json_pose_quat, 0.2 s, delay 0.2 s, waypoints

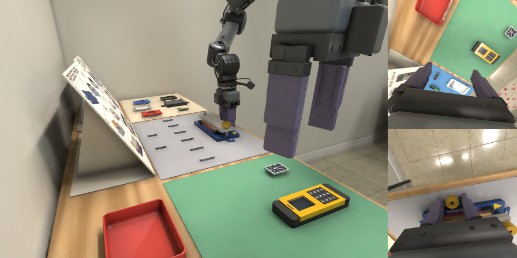R 217 -178 14, -1 0 -100, 21 98 0, 44. L 549 327 216, 5 -3 -100, -98 -18 -4, 94. Base. Camera 776 464 311, -50 -79 -35, -83 55 -5
{"right": {"position": [0.217, -0.178, 0.014], "rotation": [0.003, -0.105, -0.994, 0.000], "gripper": 0.044}, "left": {"position": [0.549, 0.327, 0.216], "rotation": [0.002, -0.766, 0.642, -0.028], "gripper": 0.094}, "base": [0.000, 0.000, 0.000]}

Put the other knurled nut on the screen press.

{"right": {"position": [0.217, -0.179, 0.015], "rotation": [-0.001, -0.111, -0.994, 0.000], "gripper": 0.002}, "left": {"position": [0.549, 0.327, 0.217]}}
